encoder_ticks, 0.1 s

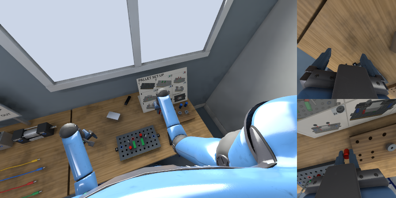R joints 1 13 84 0 -97 1, 516 -228 82, 0 0 -100, -5 -100 0, 19. L joints 13 -4 112 0 -108 27, 397 289 124, 0 0 -100, 64 -77 0, 94. Torso joints 845. Base. Camera 100 -20 901, 55 -16 -82, -27 -96 0
2065,2193,3006,2045,945,2061,19,2199,2002,3322,2049,821,2350,94,845,0,0,2048

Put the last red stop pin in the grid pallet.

1987,2169,3038,2048,936,2139,0,2199,2001,3323,2050,821,2350,94,845,0,0,2048
